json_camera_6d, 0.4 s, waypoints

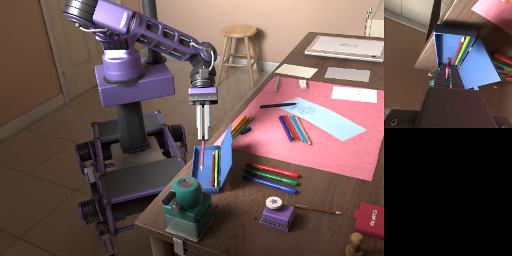R 32 22 1086, 0 96 -29, 100 -3 -9, 7. Camera 634, -7 -87 -50
{"arm": {"position": [0.032, 0.022, 1.086], "rotation": [0.091, 0.292, 0.952, 0.996, -0.025, -0.087], "gripper": 0.007}}

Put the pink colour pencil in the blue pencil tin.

{"arm": {"position": [0.030, 0.034, 1.092], "rotation": [0.099, 0.293, 0.951, 0.995, -0.020, -0.098], "gripper": 0.003}}
